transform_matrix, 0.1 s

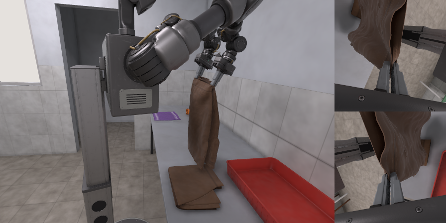R 465 -77 538, -42 9 -90, 91 2 -42, 4. L 466 72 556, -42 -8 -90, -91 1 42, 5. Base. Camera -75 -731 638, 38 87 -30, 92 -39 4
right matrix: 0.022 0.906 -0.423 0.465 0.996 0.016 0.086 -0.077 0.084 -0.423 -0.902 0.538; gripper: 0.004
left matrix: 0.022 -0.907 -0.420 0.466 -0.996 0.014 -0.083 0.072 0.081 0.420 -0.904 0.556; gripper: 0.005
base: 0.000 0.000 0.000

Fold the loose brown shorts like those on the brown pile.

right matrix: 0.023 0.906 -0.422 0.465 0.996 0.013 0.083 -0.076 0.081 -0.423 -0.903 0.539; gripper: 0.000
left matrix: 0.020 -0.908 -0.419 0.465 -0.996 0.017 -0.084 0.074 0.083 0.420 -0.904 0.556; gripper: 0.000
base: 0.006 0.000 -0.082
